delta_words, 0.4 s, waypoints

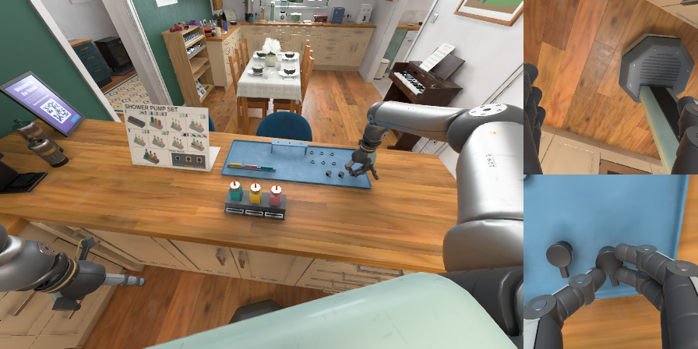R 437 604 547, 7 100 0, 99 -7 -13, 8, tips 0 -14 144, 23 13 146, 0 12 145, -23 88 141. L -405 550 81, 0 100 0, 98 0 22, 126, tips 0 76 145, 23 -74 147, 0 -74 147, -23 -74 147. Base. Camera 1589, 0 75 66, 100 0 0

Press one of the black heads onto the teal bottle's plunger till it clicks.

R left 91 up 39 near 26 cw 1 close 8t500524486i500478490m500482491r500501499 L right 0 tipaway 0 B500500500
